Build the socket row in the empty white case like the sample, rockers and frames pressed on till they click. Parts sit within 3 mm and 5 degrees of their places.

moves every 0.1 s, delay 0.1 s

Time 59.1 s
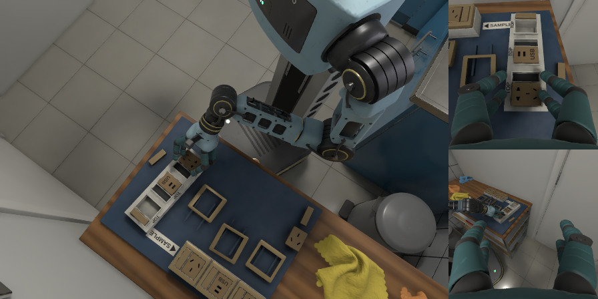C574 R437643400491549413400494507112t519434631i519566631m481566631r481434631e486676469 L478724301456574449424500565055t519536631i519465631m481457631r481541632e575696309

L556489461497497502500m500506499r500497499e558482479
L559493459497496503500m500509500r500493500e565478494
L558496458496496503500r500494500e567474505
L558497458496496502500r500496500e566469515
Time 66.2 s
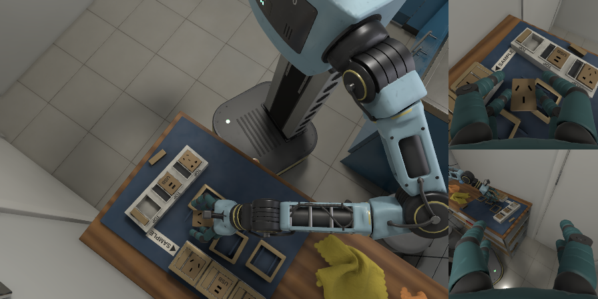C574 R437643400491549413400494508112t519434631i519566631m481566631r481434631e486676469 L480718264430571508511500599057t519537631i519464631m481474634r481528635e590660264

L448498514502526505500
L449499513502525505500
L450500512502524506500
L451502512502524506500
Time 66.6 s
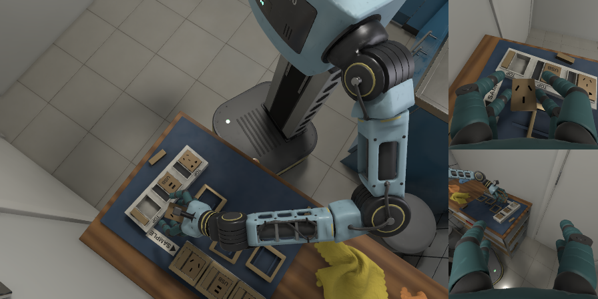C574 R437643400491549413400494508112t519434631i519566631m481566631r481434631e486676469 L462718269432567530540499592057t519537631i519464631m481474634r481528635e572670266

L456503511502522505500
L464504510502518504500
L475504507501513503500
L485504504501508502500
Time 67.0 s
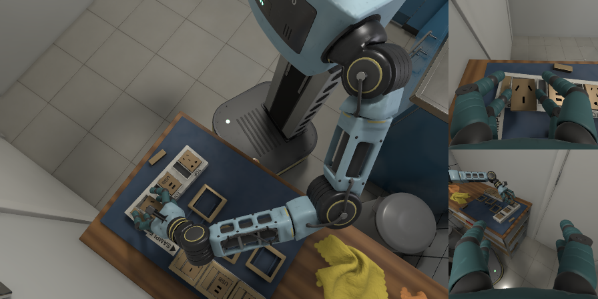C574 R437643400491549413400494508112t519434631i519566631m481566631r481434631e486676469 L448720273439562548561499579057t519537631i519464631m481474634r481528635e552673271

L493503502
hold
hold
hold
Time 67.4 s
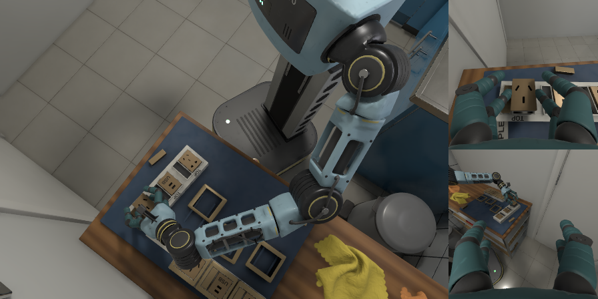C574 R437643400491549413400494508112t519434631i519566631m481566631r481434631e486676469 L445721274440561552565499576057t519537631i519464631m481474634r481528635e548673272

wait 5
L502498501
hold
hold
hold
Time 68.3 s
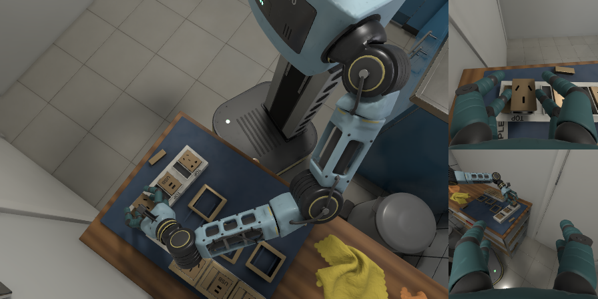C574 R437643400491549413400494507112t519434631i519566631m481566631r481434631e486676469 L445721274440561552565499576057t519537631i519464631m481474634r481528635e549673272

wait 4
L502502499500501500500
L503505498
L502508498500501500500
L502509499500501500500
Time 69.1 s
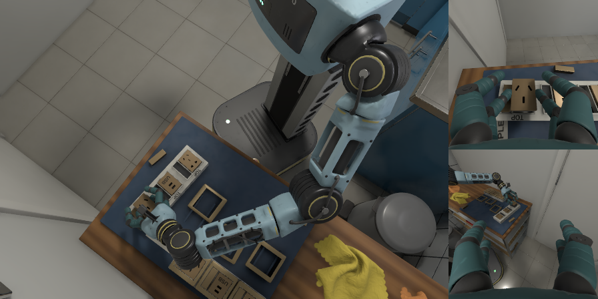C574 R437643400491549413400494507112t519434631i519566631m481566631r481434631e486676469 L446722273441561552566499575057t519537631i519464631m481474634r481528635e548673272

L501508500
L501507500
L501505500
hold
